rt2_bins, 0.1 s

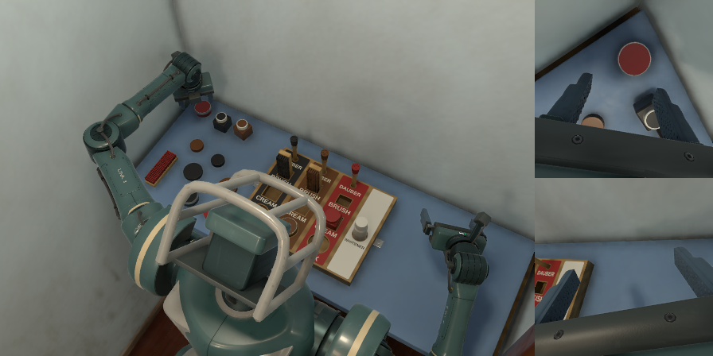R 501 -249 127, 74 40 -55, 35 -92 -19, 110. L 535 528 92, 19 19 -96, 71 -70 0, 71. Base. Camera -233 -288 1369, 42 33 -84, 52 -85 -7

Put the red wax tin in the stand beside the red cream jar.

0 128 128 128 128 128 128 0 135 132 120 128 128 128 91 128 128 128
